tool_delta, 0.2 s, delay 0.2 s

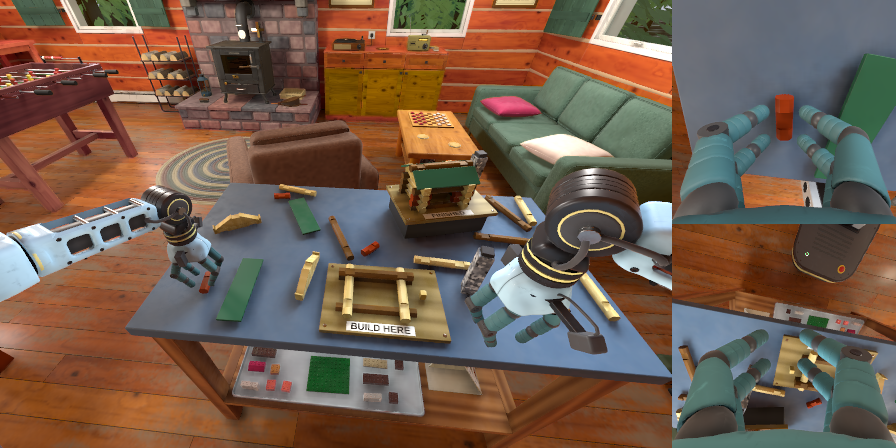R 250 382 209, 1 100 1, -99 1 -11, 32, tips 19 -24 131, 19 24 131, -19 24 131, -19 -24 131. L -332 537 426, 0 100 0, 100 0 8, 30, tips 19 23 131, 19 -23 131, -19 -23 131, -19 23 131. Base. Head 13 40. Camera 572, 0 65 76, 100 0 0

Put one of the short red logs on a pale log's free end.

R500500500500500500499t500500500i500500500m500500500r500499500 L500501518500500500501t500500500i500501500m500500500r500499500
